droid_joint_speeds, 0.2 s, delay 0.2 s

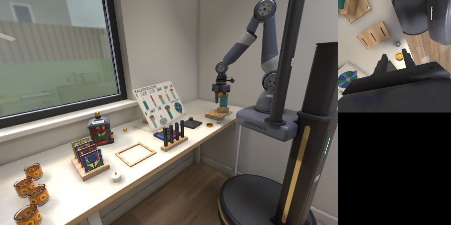R joints -35 19 121 0 40 -61, 293 164 149, 1 0 -100, -99 -11 -1, 43. Torso joints 539. Base. Camera -453 940 451, 84 -44 -33, -48 -88 -5

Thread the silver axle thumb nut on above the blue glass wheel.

[-0.04, 0.43, 0.02, 0.03, -0.45, -0.06, 0.61, 0.000, 0.000, 0.000, 0.00]
